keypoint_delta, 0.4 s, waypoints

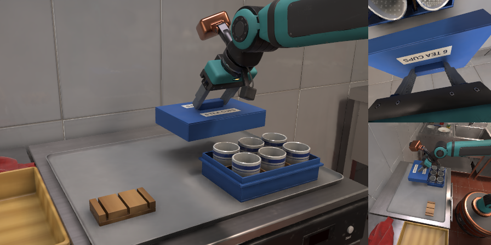R 68 213 843, -33 77 54, -85 0 -53, 70. Camera 1211, 0 30 95, 100 -2 0

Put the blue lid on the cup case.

R586487404499500495511500508
